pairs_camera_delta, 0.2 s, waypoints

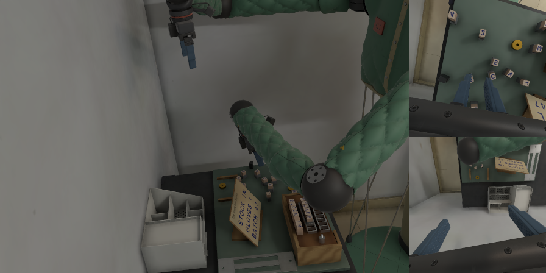R -49 -242 1270, 13 85 51, 21 48 -85, 110. L 201 86 1501, 35 80 48, 3 51 -86, 25. Camera 961, -13 -85 -51

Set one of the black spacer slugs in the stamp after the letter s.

R: position x=+0 y=+0 z=+0 | L: position x=-19 y=-15 z=+50 rotation rx=+1.8 ry=+9.9 rz=+6.3
